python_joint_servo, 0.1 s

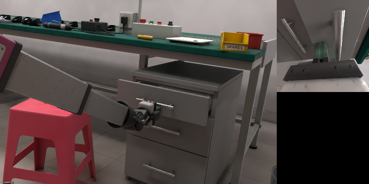R joints 50 63 218 196 -10 27 -81, 616 -780 485, 71 -71 0, 0 0 100, 0. Camera -457 -393 853, 93 -27 -25, -25 -96 7
arm.servo_j([0.871, 1.099, 0.218, 0.196, -0.182, 0.477, -1.408])
arm.gripper.move(0.000)

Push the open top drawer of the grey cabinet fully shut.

arm.servo_j([0.868, 1.111, 0.230, 0.208, -0.177, 0.465, -1.411])
